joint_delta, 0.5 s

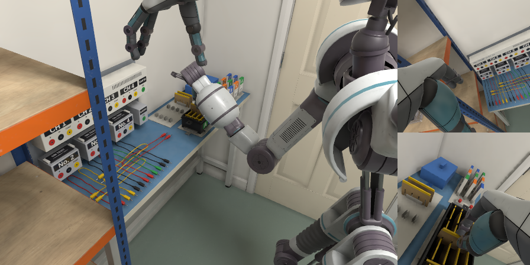R joints 37 0 19 107 -50 -112 64, 588 -492 919, 5 -5 -100, -29 -96 3, 0, tips 21 49 153, 31 66 155, 6 67 154. L joints 13 141 36 130 112 -56 65, 495 152 1416, 0 0 -100, -100 0 0, 119, tips 21 14 152, 30 -130 154, 6 -130 154. Torso joints 525. Base. Camera 273 730 1651, 20 -79 -58, -96 -28 4

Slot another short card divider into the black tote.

R488493505487505522518500t502520493i498486494m501493497 Lt500500500m500500500 B500500500
